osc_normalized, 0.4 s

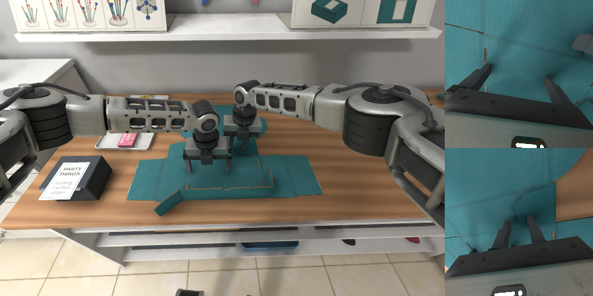R 551 -15 24, -1 8 -100, 10 -99 -8, 35. L 461 73 15, 1 0 -100, 9 -100 0, 110. Base. Head 4 48. Camera 116 5 497, 67 5 -74, 7 -100 0

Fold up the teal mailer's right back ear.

[0.010, -0.065, 0.127, 0.000, 0.000, 0.000, 0.36, -0.022, 0.019, 0.102, 0.003, 0.004, 0.000, -0.25, 0.000, 0.000, 0.000, 0.000, 0.000]
